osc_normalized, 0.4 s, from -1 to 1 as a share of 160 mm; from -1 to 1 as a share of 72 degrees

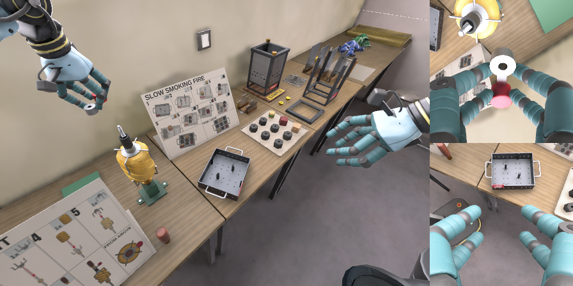R 347 -364 369, 34 48 -81, 82 -58 0, 45, tips 19 -31 131, 19 31 131, -19 31 131, -19 -31 131. L 589 199 422, 19 -3 -98, 17 98 0, 17, tips 18 18 130, 19 -15 130, -19 -17 130, -19 17 130. Base. Head -13 47. Camera 131 -19 689, 67 -15 -73, -22 -98 0

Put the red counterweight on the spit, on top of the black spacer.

[0.000, 0.000, 0.000, 0.000, 0.000, 0.000, 0.20, 0.000, 0.000, 0.000, 0.000, 0.000, 0.000, 0.000, 0.000, 0.000, 0.000, 0.000, 0.000, -0.088, -0.179, 0.008, -0.005, -0.003, -0.238, 0.97, 0.000, 0.000, 0.000, 0.000, 0.000, 0.000, 0.000, 0.000, 0.000, 0.000, 0.000, 0.000, 0.000, 0.000, 0.000, 0.000, 0.000]
